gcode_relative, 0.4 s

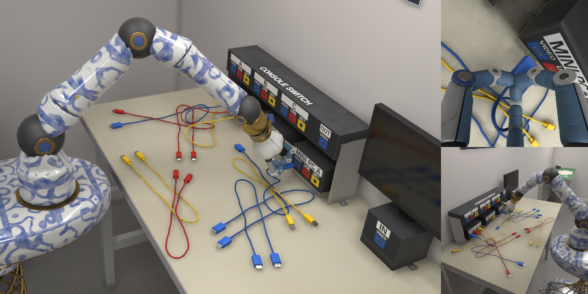R 682 -162 48, 54 -2 -84, 26 -95 19, 0, tips 0 -8 133, 6 4 130, -7 6 134. Base. Camera -122 -1173 909, 43 73 -53, 88 -47 7

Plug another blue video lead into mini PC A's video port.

G91 G1 X9.2 Y-1.7 Z-2.8 A0.0 B0.0 C0.0 S0.0
